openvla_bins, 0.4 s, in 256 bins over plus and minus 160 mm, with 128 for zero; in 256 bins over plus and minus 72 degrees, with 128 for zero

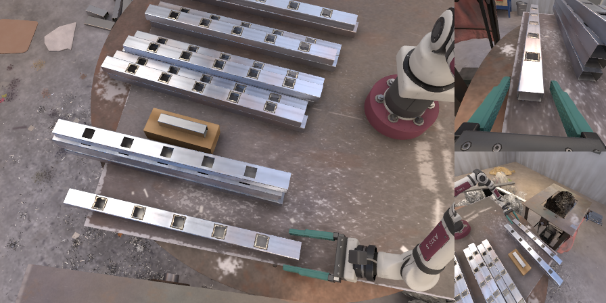R 144 219 770, -86 -1 51, 23 -90 38, 68. Camera 815, -3 -40 -92

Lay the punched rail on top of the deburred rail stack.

87 111 117 123 146 120 216
